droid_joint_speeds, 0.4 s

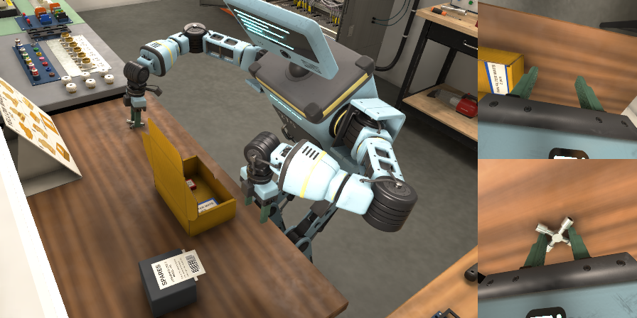R joints 135 68 -110 93 90 -74 28, 547 -456 816, 14 0 -99, 6 100 0, 39. L joints 136 55 -92 120 100 -94 64, 447 247 912, 0 1 -100, 0 100 1, 67. Torso joints 315. Base. Camera 904 826 1688, -43 -64 -63, -85 52 5

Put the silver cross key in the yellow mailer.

[0.00, 0.00, 0.00, 0.00, 0.00, 0.00, 0.00, 0.70, 0.00, 0.00, 0.00, 0.00, 0.00, 0.00, 0.00, 0.39, 0.000, 0.000, 0.000, 0.000]
